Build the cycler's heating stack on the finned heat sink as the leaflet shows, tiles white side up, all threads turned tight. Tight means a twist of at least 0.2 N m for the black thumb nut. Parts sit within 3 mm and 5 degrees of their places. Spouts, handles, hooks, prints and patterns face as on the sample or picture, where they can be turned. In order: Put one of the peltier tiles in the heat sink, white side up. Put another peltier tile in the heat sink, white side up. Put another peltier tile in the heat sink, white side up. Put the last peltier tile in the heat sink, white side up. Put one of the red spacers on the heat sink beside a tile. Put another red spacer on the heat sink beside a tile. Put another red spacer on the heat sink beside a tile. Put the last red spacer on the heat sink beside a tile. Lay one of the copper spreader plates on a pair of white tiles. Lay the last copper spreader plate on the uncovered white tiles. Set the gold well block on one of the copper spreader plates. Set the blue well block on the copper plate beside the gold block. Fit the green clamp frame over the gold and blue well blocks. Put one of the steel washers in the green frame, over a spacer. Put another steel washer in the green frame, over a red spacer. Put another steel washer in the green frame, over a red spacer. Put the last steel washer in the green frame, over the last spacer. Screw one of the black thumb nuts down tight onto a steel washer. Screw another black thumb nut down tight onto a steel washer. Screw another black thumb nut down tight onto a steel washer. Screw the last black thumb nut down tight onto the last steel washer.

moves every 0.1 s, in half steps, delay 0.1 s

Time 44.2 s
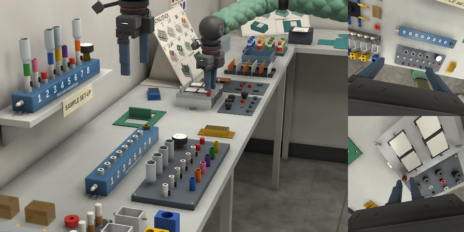C520 R533649744500600500560500580021e614580842 L478590584500600500530500595110e583520514

R586494544500488500500
R592510548500486500500
R589524545500486500500e575512537
R578536539499488498500e566516530
R560540531499490498500e550522520
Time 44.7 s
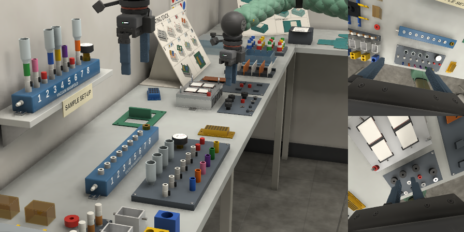C520 R555651755499600500550500587026e635582854 L478589584500600500530500595110e583520514

R544542522e535522513
R527536512500496500500
R515526506
R505512504
hold
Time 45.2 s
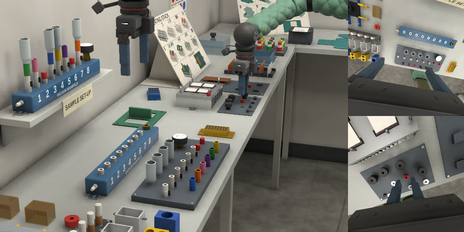C520 R563661759500600500545500589026e642586856 L478590584500600500530500595110e583520514

hold
hold
hold
R502498499
hold
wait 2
